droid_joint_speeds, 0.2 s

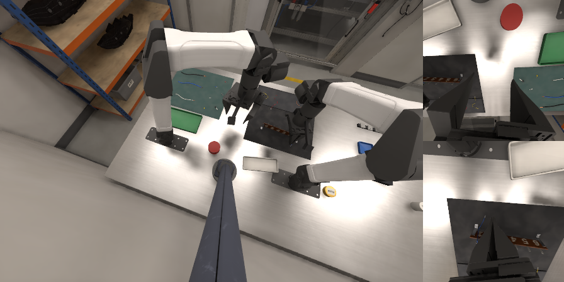R joints 22 -4 127 66 90 6, 208 -234 49, -14 -5 -99, -27 96 -1, 1. L joints 58 14 85 80 90 43, 197 25 136, 1 -1 -100, 25 97 -1, 75. Camera -107 18 617, 34 12 -93, 33 -94 0

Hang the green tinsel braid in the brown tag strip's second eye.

[0.10, 0.02, 0.14, -0.03, -0.01, 0.10, 0.74, 0.00, 0.00, 0.00, 0.00, 0.00, 0.00, 0.00]
